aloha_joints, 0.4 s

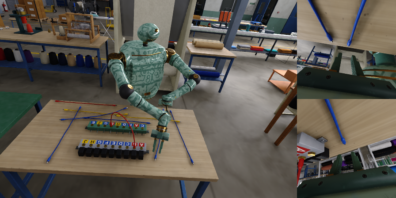R joints 82 11 -115 64 71 -89 -36, 623 -188 67, 51 -48 -71, 70 72 2, 28. L joints 77 17 -111 101 141 -118 90, 245 126 67, -54 40 -74, -59 -81 0, 28. Torso joints 404. Base. Camera 1107 -603 870, -70 45 -56, 49 87 9
[1.347, 0.299, -1.937, 1.763, 2.460, -2.056, 1.567, 0.26, 1.435, 0.198, -2.006, 1.117, 1.239, -1.550, -0.627, 0.26, 0.404, 0.000, 0.000, 0.000]

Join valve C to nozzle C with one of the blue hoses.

[1.332, 0.274, -1.956, 1.712, 2.477, -2.065, 1.558, 0.26, 1.418, 0.187, -2.019, 1.103, 1.211, -1.540, -0.635, 0.26, 0.404, 0.000, 0.000, 0.000]
